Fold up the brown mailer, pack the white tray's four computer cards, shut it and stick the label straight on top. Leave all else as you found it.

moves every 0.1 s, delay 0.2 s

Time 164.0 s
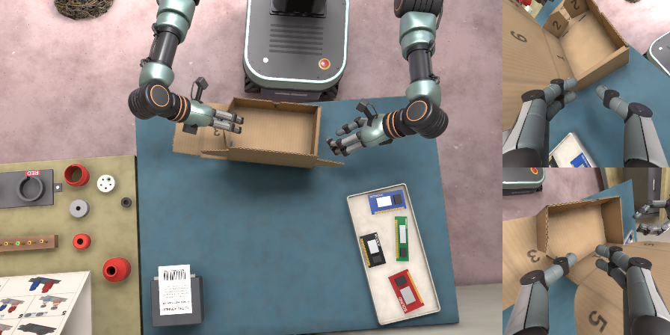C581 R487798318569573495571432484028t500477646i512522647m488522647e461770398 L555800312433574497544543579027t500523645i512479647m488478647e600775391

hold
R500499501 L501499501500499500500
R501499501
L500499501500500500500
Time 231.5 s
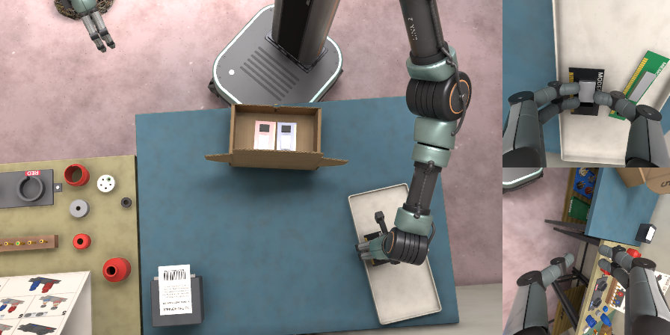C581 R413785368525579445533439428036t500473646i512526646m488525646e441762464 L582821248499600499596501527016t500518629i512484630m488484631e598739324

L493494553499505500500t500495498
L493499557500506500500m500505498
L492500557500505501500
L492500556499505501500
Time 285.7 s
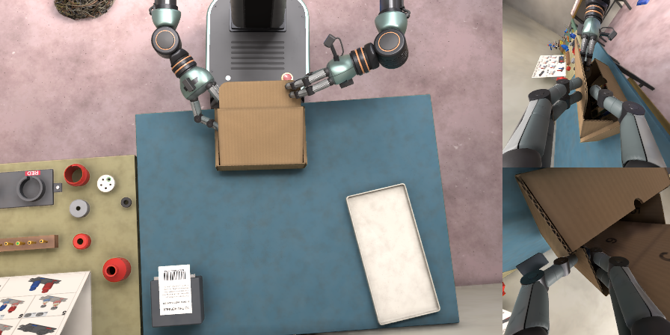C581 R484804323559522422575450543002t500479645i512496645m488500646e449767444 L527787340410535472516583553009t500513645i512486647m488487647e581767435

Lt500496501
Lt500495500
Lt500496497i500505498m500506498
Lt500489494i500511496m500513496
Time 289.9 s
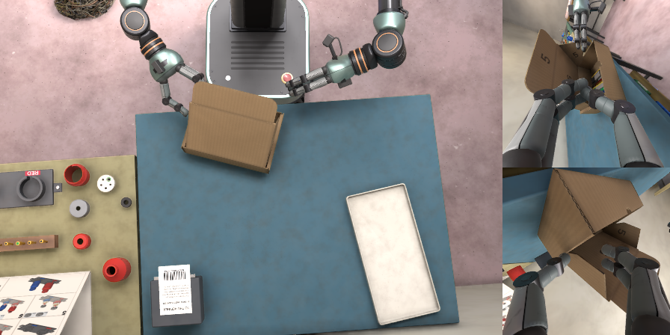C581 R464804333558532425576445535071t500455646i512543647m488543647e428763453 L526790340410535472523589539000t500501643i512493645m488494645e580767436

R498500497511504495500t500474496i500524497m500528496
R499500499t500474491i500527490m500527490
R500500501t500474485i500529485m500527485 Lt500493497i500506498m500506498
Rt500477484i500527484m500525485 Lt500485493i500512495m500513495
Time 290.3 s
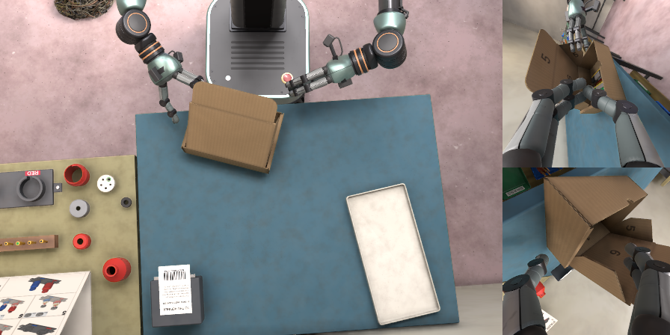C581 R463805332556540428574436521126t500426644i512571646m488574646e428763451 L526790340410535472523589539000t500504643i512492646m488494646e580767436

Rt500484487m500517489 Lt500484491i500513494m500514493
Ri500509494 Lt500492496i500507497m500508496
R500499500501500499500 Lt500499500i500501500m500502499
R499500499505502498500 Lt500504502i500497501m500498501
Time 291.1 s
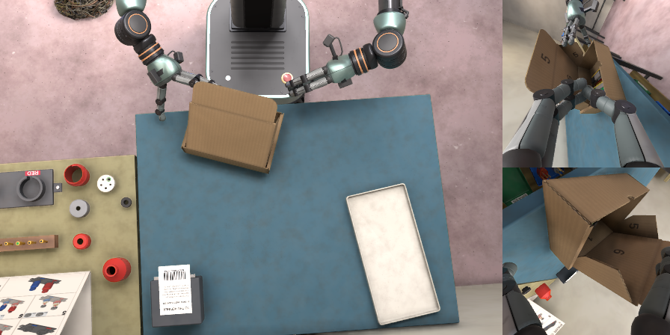C581 R463805331555545430572431512126t500398626i512603629m488602629e427763450 L526790341410535472523589539000t500503644i512492646m488494646e580767436

R497501495516505493500 Li500501500
R497501494517505493500
R497501494517505493500 Lm500501500
R497501494517505493500 Lt500499501
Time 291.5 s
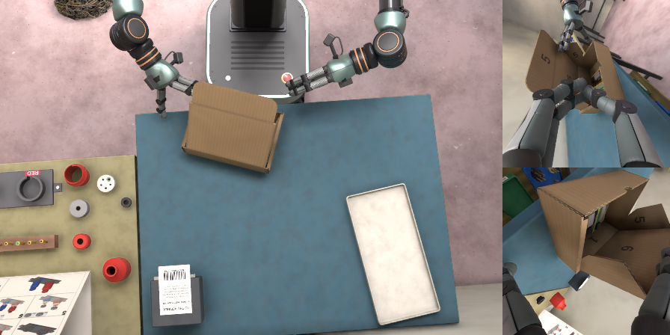C581 R462806329556553436566425495126t500398626i512603629m488602628e426764444 L527790341410535472523589539000t500503644i512492646m488494646e581767436

R497502494517505493500
R498501495516505492500
R498501494517505492500 Lt500499500i500501500m500502499
R497502494517505493500
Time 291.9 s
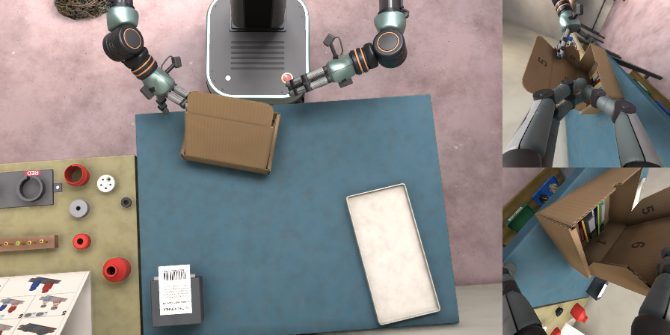C581 R461807326557562446557423472126t500398626i512603629m488603628e424765436 L527790341411535472523589539000t500503644i512492646m488494646e581767436

R497501494517505493500 Li500502500
R497502494517505493500
R497502494517505493500
R497502494517505493500m500499501
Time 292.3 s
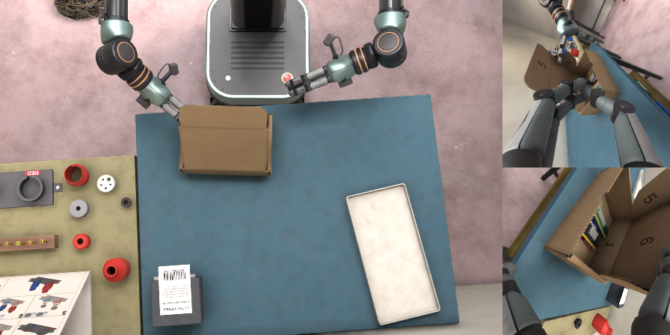C581 R460808324561568459545428447126t500398626i512603629m488603628e424765427 L527790341410535472523589539000t500503644i512493646m488494646e581767436

R497502494517505493500
R497502493518505492500
R497502494518505492500
R497502494517505493500
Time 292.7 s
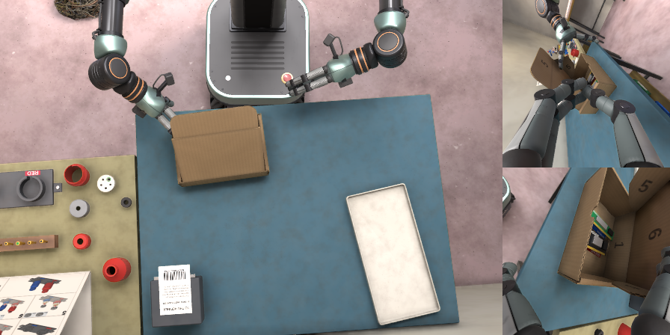C581 R459809321565570470535437430126t500398626i512603629m488603628e423764417 L527790341411535472523589539000t500503645i512493646m488494646e581767437

R497503494517505493500
R498503494517505493500
R498503494517505492500
R499502494517505493500
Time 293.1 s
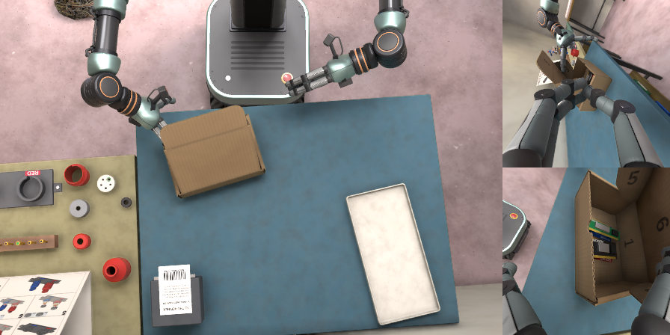C581 R458811318571569484522456413126t500398626i512603629m488602629e424761407 L527790341411535472523589539000t500503645i512493646m488494646e581767437

R499503494517505493500
R500503494517505493500
R501504495517505492500m500500499
R503504495517505493500
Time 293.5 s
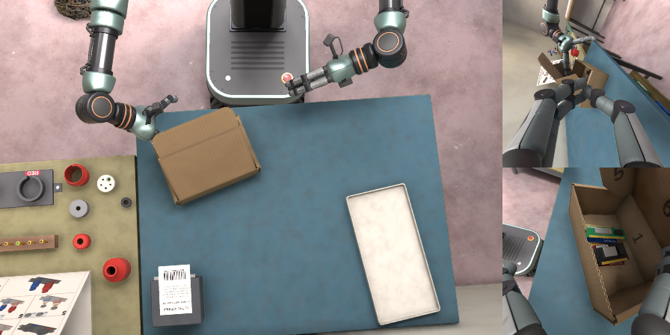C581 R457812316576564493513474404126t500398626i512603629m488602629e425757396 L527790341411535472523589539000t500503645i512493646m488494646e581767437

R509506495516505494500m500501499
R522509497511503496500
R527510500507502497500
R518506501
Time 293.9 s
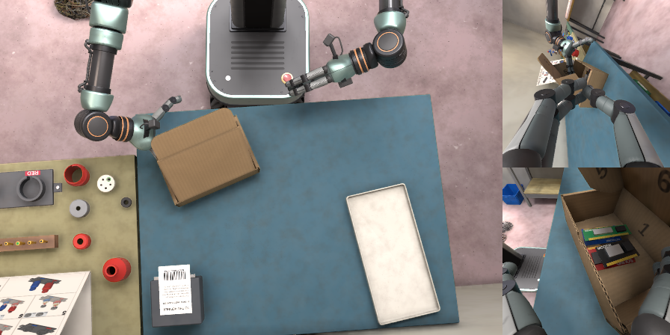C581 R462815314582557503505497400126t500398626i512603629m488601629e428752385 L526790341411535472523589539000t500503645i512493646m488494646e581767437

R506501501
hold
hold
hold
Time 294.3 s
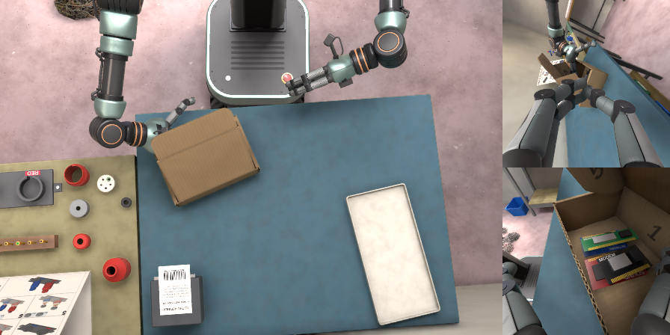C581 R466817314583556504504500400126t500398626i512603629m488602629e431751383 L527790341410535472523589539000t500503645i512493646m488494646e581767437

hold
R499499502
hold
hold
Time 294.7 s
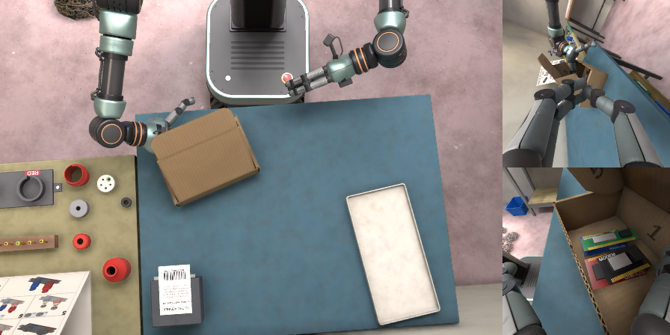C581 R466817314583556503504500400126t500398626i512603629m488602629e431751383 L527790341410535472523589539000t500503645i512493646m488494646e581767437

R500499501
hold
hold
hold
R500498501e499506502 L500498501e501504499
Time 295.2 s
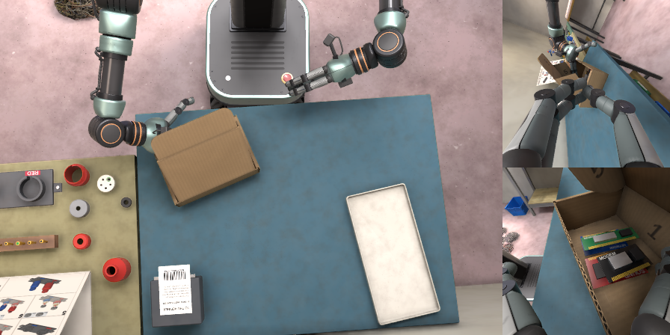C581 R466817314583556503504500400126t500398626i512603629m488602629e431751383 L527790341410535472523589539000t500503645i512493646m488494646e581767437

Re499512505 Le502508499
Re498517507 Le503512499
Re498519507 Le503514499
Re498521507 Le504516498
Re497523507 Le505519497
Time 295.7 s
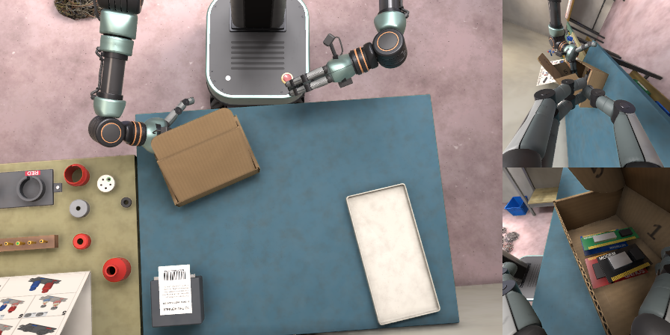C581 R466817314583556503504500400126t500398626i512603629m488602629e430758386 L527790341411535472523589539000t500503645i512493646m488494646e582771437

Re497524506 Le505520497
Re497524505 Le506521496
Re497524504 Le506521496
Re497522503 Le506520495
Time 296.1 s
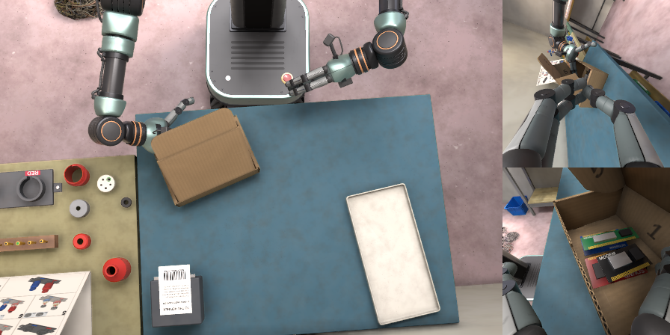C581 R466817314583556503504500400126t500398626i512603629m488602629e429768389 L527790341411535472523589539000t500503645i512493646m488494646e584779436

Re497520502 Le505518495
Re497518501 Le505517495
Re498515501 L500500502e504514496
Re499512500 Le503512496
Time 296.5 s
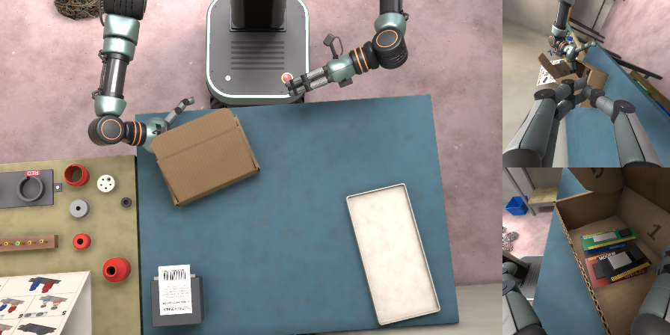C581 R466817314583556503504500400126t500398626i512603629m488602629e427777391 L527790341411535472523589539000t500503645i512493646m488494646e586787434

R500500501
Re500504499 Le501504497
hold
hold
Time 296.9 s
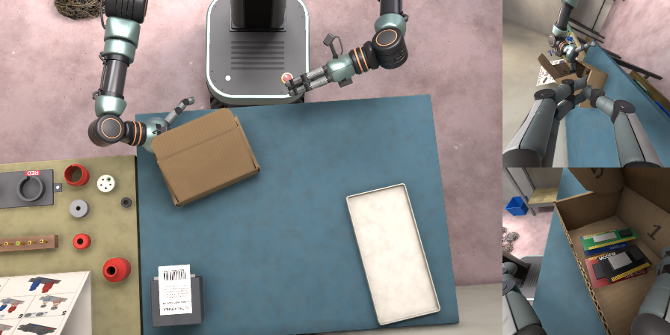C581 R466817314583556504504500400126t500398626i512603629m488602629e427780391 L527790341411535472523589539000t500503645i512493646m488494646e587790434

L500499500499500500500
hold
L500500501
R498496505t500508506i500491505m500491505 L506495497503500501500t500501500i500500499m500501500
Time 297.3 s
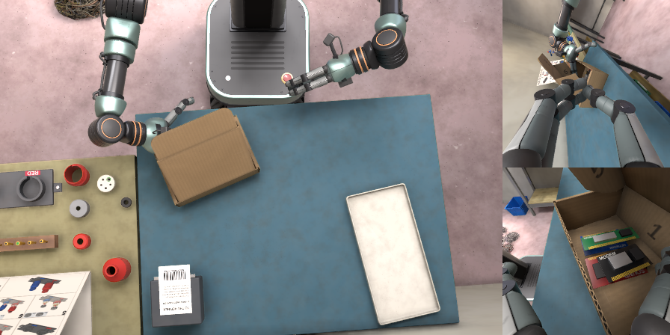C581 R466817314583556504504500400126t500398626i512603629m488602629e427780391 L527790341411535472523589538000t500503645i512493646m488494646e587791433

R493490513t500512510i500486508m500487508 L517485488509500502500t500509501i500493500m500493500
R488485520t500512510i500488508m500487509 L527476480513500503500t500519501i500485500m500484500
R486483522t500510508i500488508m500488508 L531473476515500503500t500521501i500483501m500482500
R486482522t500511508i500487509m500487509 L530473477516500503500t500515500m500486500
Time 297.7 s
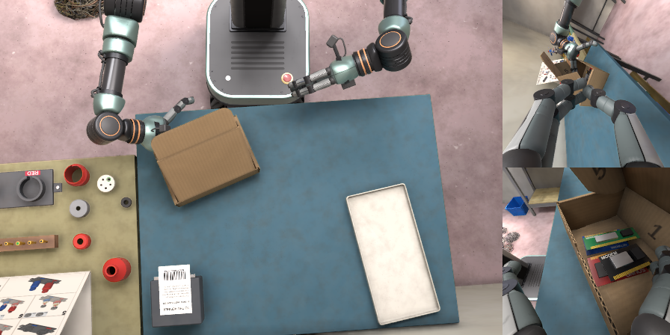C581 R464815317583556503504500400126t500406633i512592635m488592635e423782396 L531786337410535475521587546000t500507645i512490646m488492646e596788426

R484482521t500511507i500487508m500487508 L529473477516500503500t500508500
R481481520t500511507i500487506m500487506 L530473477515500503500
R478481519t500510504i500487503m500487503 L530473477515500503500
R476480517500500500500t500509502i500489501m500488501 L525477482512500503500
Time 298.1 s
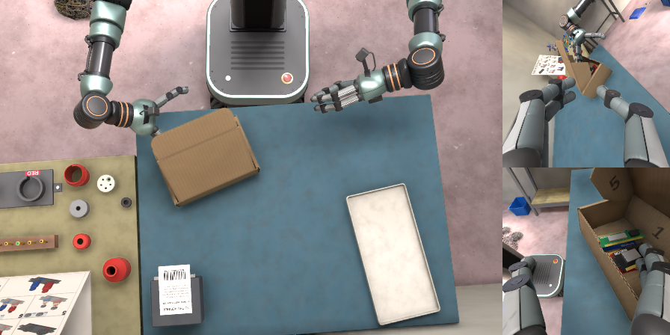C581 R456807326583556503504500400126t500421643i512577645m488576645e414781404 L545774326408536484517573566033t500526646i512475647m488475646e606780410

R474481513499501500500t500507501i500487501m500488500 L512488491506500502500
R470484505498503502500t500504500i500487500m500489500
R466491492496505504500t500506500i500494500m500495500 L499499502500500500500
R465498478494507506500t500510500i500495500m500495500
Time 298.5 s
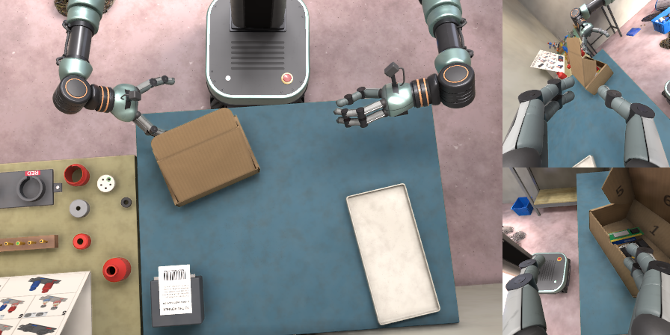C581 R447800331582557502503499400115t500430645i512563647m488562647e401776410 L552768321407534488515566574034t500526646i512475647m488475646e609775403

R469504469494508507500t500511500
R475508463494509508500t500501500i500497500m500498500
R483511457494509508500t500501501i500494500m500495500
R489513456494509508500t500503500i500499500m500499500
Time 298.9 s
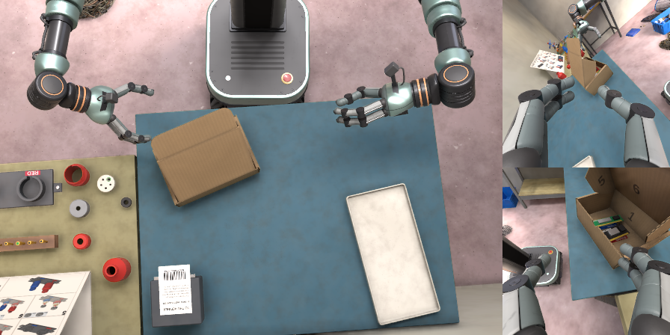C581 R432801319576564487492490401098t500440646i512556647m488556647e398772405 L552768321407535488515566574034t500526646i512475647m488475646e609775403

R491514455493509507500t500502500i500499500m500499500
R491515455493508507500t500503499i500502500m500502500
R492515455494508508500i500502500
R499515458494508508500
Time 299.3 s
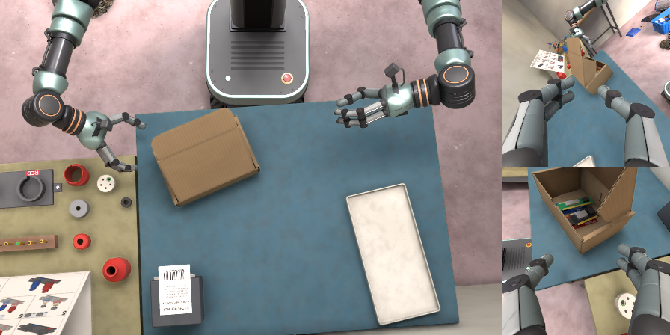C581 R428806302568569474482482403095t500442646i512553647m488554647e406771393 L552768321407535488515566574034t500526646i512475647m488475646e609775403

R513517464494507508500
R519515475495505506500
R513507488
hold
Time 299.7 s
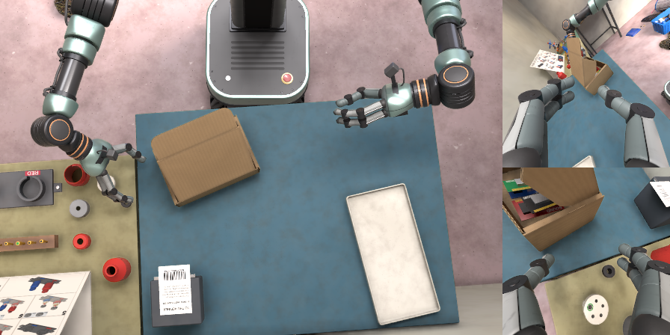C581 R430814285558572463476472407095t500443645i512555647m488555647e415771384 L551768321407535488515566574034t500526646i512475647m488475646e609775403

hold
R499499502500501500500
hold
hold
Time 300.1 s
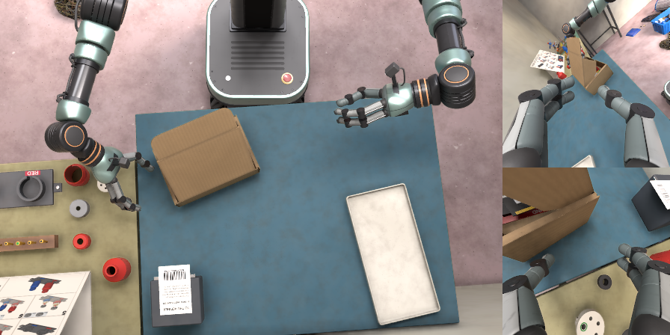C581 R432815283556573461475470408095t500443645i512555647m488555647e416771384 L552768322407535488515566574034t500526646i512475647m488475646e609775403

R506500507501499500500
R512500513
R518501516502499499500
R521500517504498498500
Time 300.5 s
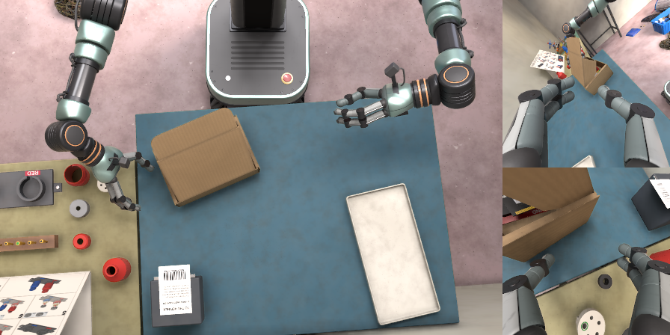C581 R433815284556573462475471408095t500443645i512555647m488555647e416773386 L552768321407535488515566574034t500526646i512475647m488475646e609775403

R524501518505497497500
R525501517505498496500
R526501517505498495500
R525500517504497496500
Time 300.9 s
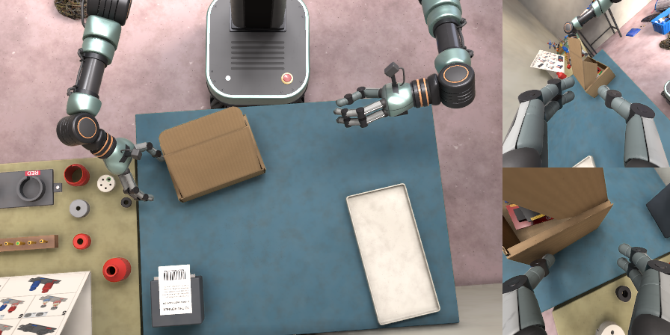C581 R442816291559574467477477406095t500443645i512555647m488555647e419777390 L552768322407535488515566574034t500526646i512475647m488475646e609775403

R525501517504497496500
R524501517505498495500
R525501517505498495500
R525501516504498495500t500500501
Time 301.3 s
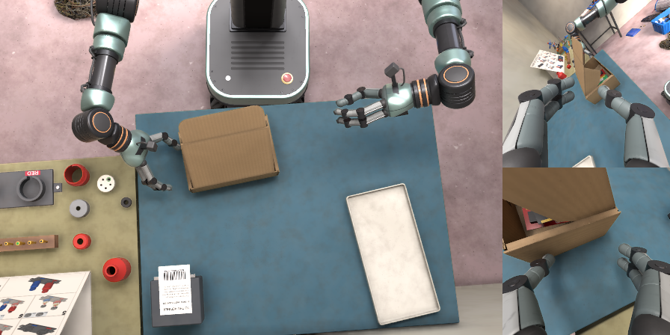C581 R454817299565571475479485403095t500443645i512555647m488555647e423780393 L552768322407535488515566574034t500526646i512475647m488475646e609775403

R524501514503498494500
R523501513503499494500
R523500512502499494500
R523500511502500493500
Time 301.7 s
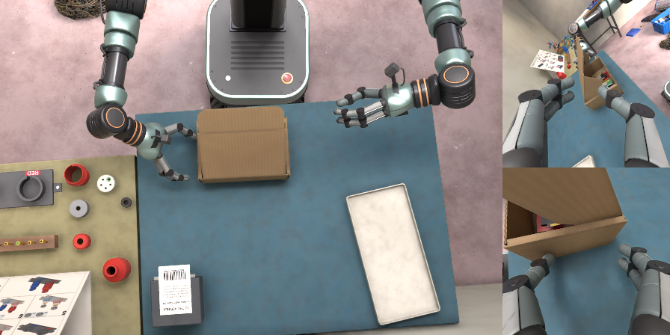C581 R464817305571567480480492402095t500444646i512555647m488555647e427783396 L552768321407535488515566574034t500526646i512475647m488475646e609775403

R522501511502500493500
R522501511502500493500t500500499
R523500511502499493500
R521500510502499493500
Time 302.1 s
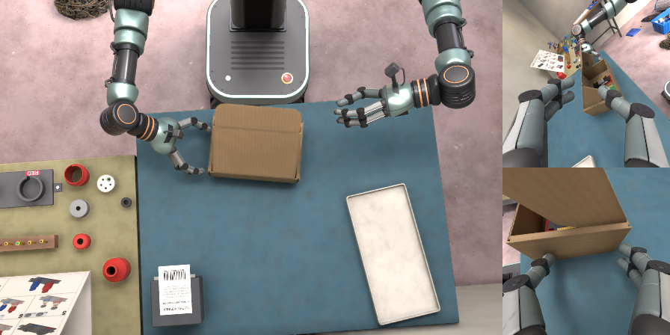C581 R472818309576562482480496402095t500444646i512555647m488555647e431786399 L552768322407535488515566574034t500526646i512475647m488475646e609775403

R514500507
hold
R500499501
R500499501
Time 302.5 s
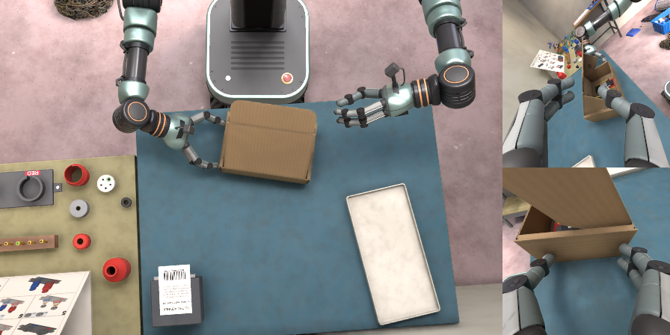C581 R479818312581556484481500402095t500444645i512556647m488555647e434787401 L552768322407535488515566574034t500526646i512475647m488475646e609775403

Rt500496500i500504500m500504500
R499501504500496499500t500488500i500513500m500513500
R498504507500493499500t500480499i500519499m500517499
R498503505500494499500t500478495i500527492m500525493
Rt500477490i500526487m500527487
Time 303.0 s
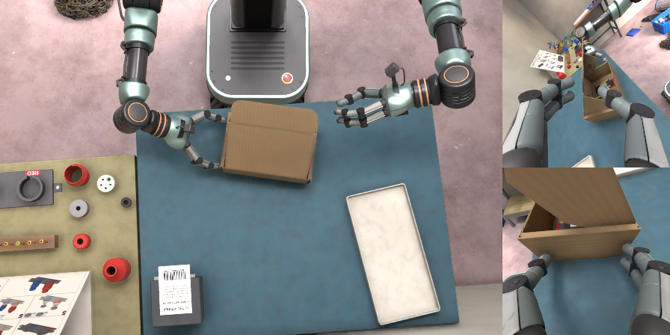C581 R479819313582556488486500401118t500432645i512568647m488567647e434787400 L552768322407535488515566574034t500526646i512475647m488475646e609776403

Rt500474482i500527483m500529483
Rt500479485
Rt500487489i500511493
Rt500496495
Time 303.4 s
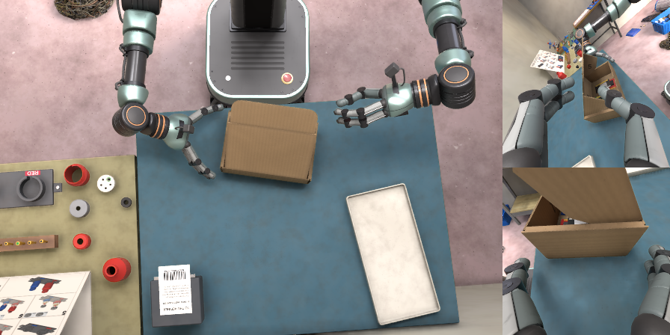C581 R479819314583555490488500401126t500402630i512598631m488599631e434786399 L552768321407535488515566574034t500526646i512475647m488475646e609775403

Rt500499498
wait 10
R501499501
R508500500
R517500499
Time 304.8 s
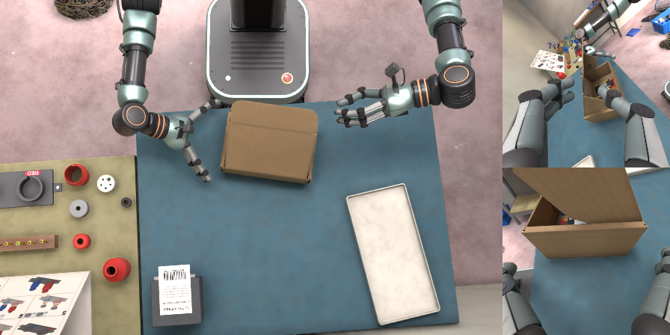C581 R479819314583555490488500401126t500398626i512603629m488602629e434786399 L552768321407535488515566574034t500526646i512475647m488475646e609775403

R522500498
R521500498
R513500500
hold
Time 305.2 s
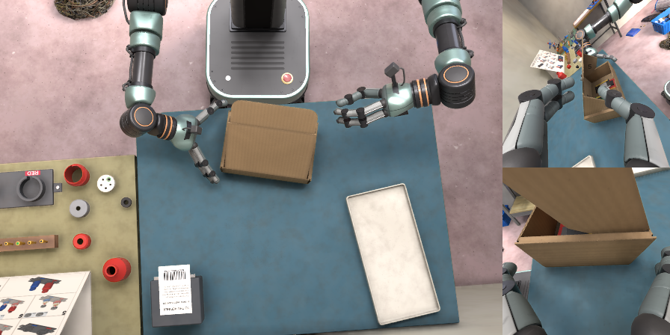C581 R487820313583555490488500401126t500398626i512603629m488602629e440787398 L552768321407535488515566574034t500526646i512475647m488475646e609775403

hold
hold
hold
hold
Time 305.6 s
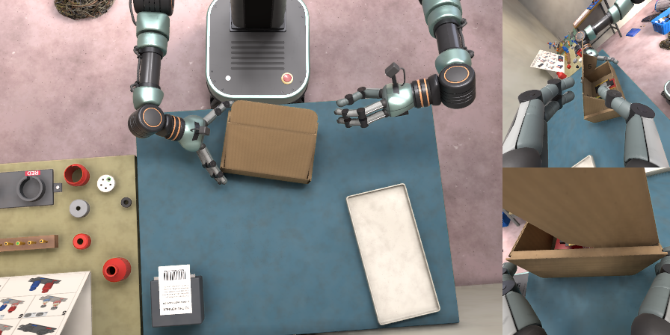C581 R488820313583555490488500401126t500398626i512603629m488602629e441787398 L552768322407535488515566574034t500526646i512475647m488475646e609775403

R499499500t500505505i500494504m500494504 L488503501500499500500
L476508501
R498499500t500505504m500494503 L471509501500499500500
Rt500506505i500497501m500495503 L475508500500499500500
